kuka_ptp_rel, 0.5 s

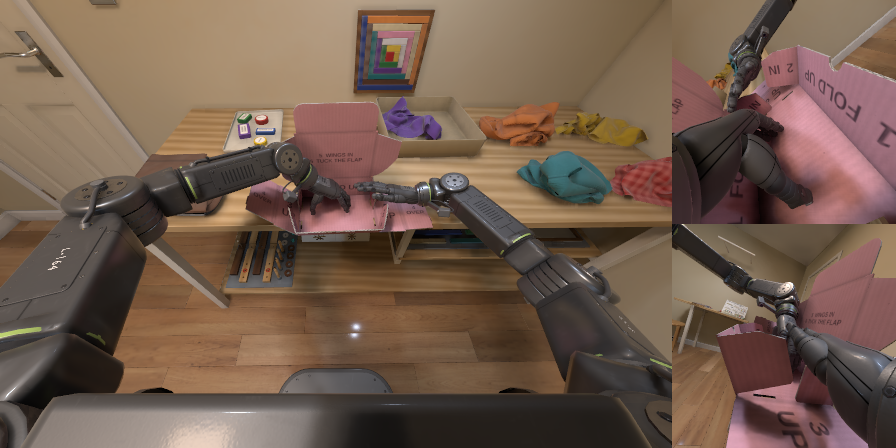R joints 47 38 -52 69 136 -67 -65, 529 -108 829, -24 67 -71, 34 74 58, 25, tips 46 87 62, 22 120 82, 3 129 86, -15 122 82, -33 104 70. L joints 79 28 -90 80 104 -51 -40, 548 18 816, 0 -1 -100, -12 99 -1, 81, tips 13 7 103, 18 -89 104, 3 -91 106, -10 -90 102, -23 -87 86. Torso joints 629. Base. Head 0 52. Camera 126 0 1293, 62 0 -79, 0 -100 0

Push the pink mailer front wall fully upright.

R: PTP_REL {A1 -0.06, A2 0.25, A3 0.04, A4 0.53, A5 0.00, A6 0.20, A7 0.20}
R: GRIP(24.8)
R: SET_little({little_x -1.4, little_y -0.8, little_z 1.3})
L: PTP_REL {A1 10.07, A2 8.15, A3 -1.01, A4 15.60, A5 -3.96, A6 0.69, A7 21.70}
L: GRIP(80.5)
L: SET_thumb({thumb_x -1.0, thumb_y 5.1, thumb_z -0.5})
L: SET_middle({middle_x 0.5, middle_y 1.3, middle_z -1.3})
